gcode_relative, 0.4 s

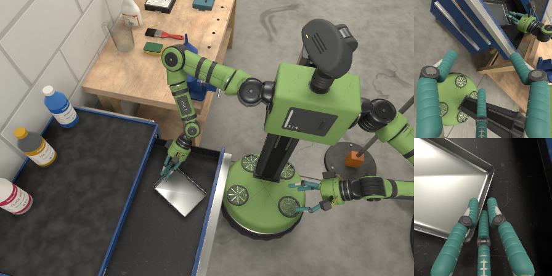R 304 -494 875, 67 -36 -65, 25 -71 65, 17. L 354 5 1067, 7 -81 -58, -22 -58 79, 83. Camera 753 -216 2014, -50 -11 -86, -23 97 1

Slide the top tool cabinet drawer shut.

T1 G91 G1 X0.0 Y0.0 Z0.0 A0.0 B0.0 C0.0 S16.2
T2 G91 G1 X-1.3 Y9.8 Z0.8 A0.0 B0.0 C0.0 S82.5
